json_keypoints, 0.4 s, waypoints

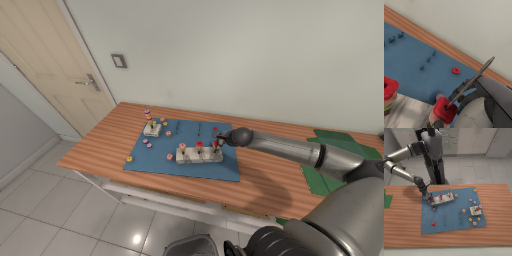R 480 -227 120, 7 38 -92, 89 -45 -11, 21, tips 15 16 91, 14 62 91, 6 37 55, -8 36 49. Base. Camera 129 -21 635, 68 -16 -72, -23 -97 0
{"arm": {"points": [471.1, -272.5, 230.5, 461.8, -217.5, 122.2, 498.4, -235.9, 117.6], "thumb": [14.9, 15.5, 91.0], "index": [13.7, 61.9, 90.8], "middle": [5.6, 36.7, 54.9], "ring": [-8.2, 35.7, 48.6]}, "base": [0.0, 0.0, 0.000]}

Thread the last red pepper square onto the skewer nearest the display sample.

{"arm": {"points": [468.1, -292.5, 236.6, 456.7, -236.5, 128.7, 497.6, -257.1, 123.5], "thumb": [13.6, 13.0, 90.8], "index": [13.6, 66.0, 91.8], "middle": [5.6, 36.9, 61.3], "ring": [-8.2, 34.0, 54.5]}, "base": [-0.1, 0.0, 0.000]}
